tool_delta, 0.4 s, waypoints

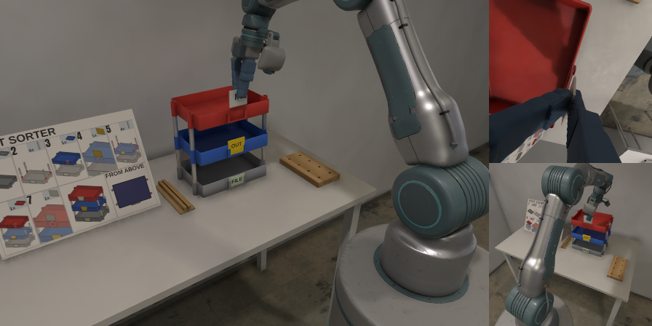R -10 366 1047, -20 97 -15, 56 -1 -83, 2. Camera 1465, 0 49 87, 100 0 0

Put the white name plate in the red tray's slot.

R499497508500500500498
